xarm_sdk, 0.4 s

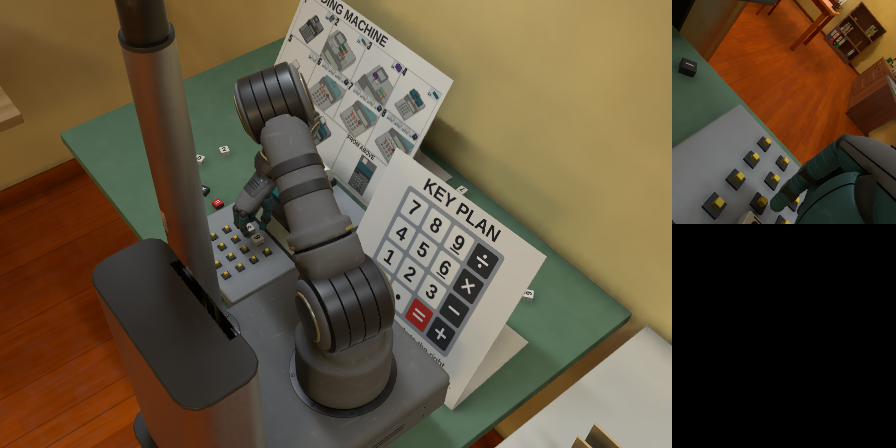R 147 368 69, 0 0 -100, -100 0 0, 8, tips 13 24 104, 13 54 106, 5 36 62. Base. Camera -295 -432 1101, 41 52 -75, 79 -61 1
arm.set_servo_cartesian([147.0, 367.6, 69.4, 179.9, -0.1, -90.2])
arm.set_gripper_position(86)
arm.move_thumb(12.7, 24.2, 104.3)
arm.move_index(12.9, 53.6, 105.7)
arm.move_middle(5.2, 36.4, 61.9)
base.move(0.0, 0.0, 0.0)

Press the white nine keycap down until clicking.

arm.set_servo_cartesian([147.4, 367.9, 64.8, 179.9, -0.1, -90.2])
arm.set_gripper_position(0)
arm.move_thumb(12.8, 30.4, 104.4)
arm.move_index(14.1, 44.5, 105.7)
arm.move_middle(5.1, 36.8, 61.7)
